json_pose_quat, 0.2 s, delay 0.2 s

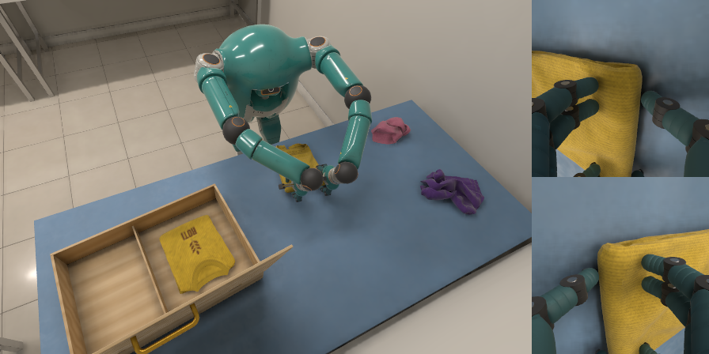R 536 -33 33, -47 2 -88, -88 4 47, 39, tips 0 -29 145, 12 27 147, -12 28 147. L 545 87 33, -47 2 -88, 88 -6 -48, 39, tips 0 28 146, 12 -28 147, -12 -28 147. Base. Camera 1104 -397 1030, -53 23 -82, 33 94 5
{"right": {"position": [0.536, -0.033, 0.033], "rotation": [0.169, 0.670, -0.701, -0.176], "gripper": 0.039, "thumb": [0.000, -0.029, 0.145], "index": [0.012, 0.027, 0.147], "middle": [-0.012, 0.028, 0.147]}, "left": {"position": [0.545, 0.087, 0.033], "rotation": [0.176, -0.709, -0.661, 0.171], "gripper": 0.039, "thumb": [0.000, 0.028, 0.146], "index": [0.012, -0.028, 0.147], "middle": [-0.012, -0.028, 0.147]}, "base": [0.000, 0.000, 0.000]}

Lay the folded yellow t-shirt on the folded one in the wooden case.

{"right": {"position": [0.536, -0.033, 0.028], "thumb": [0.000, -0.028, 0.146], "index": [0.012, 0.028, 0.147]}, "left": {"position": [0.545, 0.087, 0.028], "thumb": [0.000, 0.029, 0.146], "middle": [-0.012, -0.027, 0.147]}}
